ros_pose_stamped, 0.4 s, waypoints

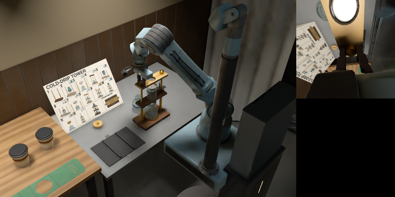R 512 68 307, 1 0 -100, -100 -2 -1, 24. Base. Camera -513 946 1285, 57 -52 -63, -67 -74 0
pose: {position: {x: 0.5120, y: 0.0676, z: 0.3074}, orientation: {x: -0.716, y: 0.698, z: -0.001, w: 0.004}}
gripper: {position: 0.0237}
base: {forward: 0.0000, left: 0.0000, turn_left: 0.000}

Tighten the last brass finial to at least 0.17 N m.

pose: {position: {x: 0.5118, y: 0.0660, z: 0.3074}, orientation: {x: -0.560, y: 0.829, z: 0.002, w: 0.006}}
gripper: {position: 0.0002}
base: {forward: 0.0000, left: 0.0001, turn_left: 0.000}
